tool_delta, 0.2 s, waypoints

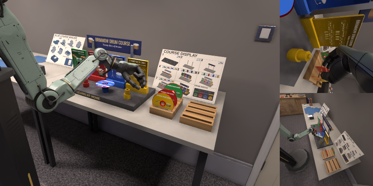R 16 363 898, 62 63 -47, 65 -7 76, 20, tips 20 36 148, 31 75 150, 8 76 149, -13 48 79. Base. Camera 485, 2 41 91, 100 -4 0

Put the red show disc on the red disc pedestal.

R494532537490477483502t500500500i501501500m500501500r500501501 B500500500
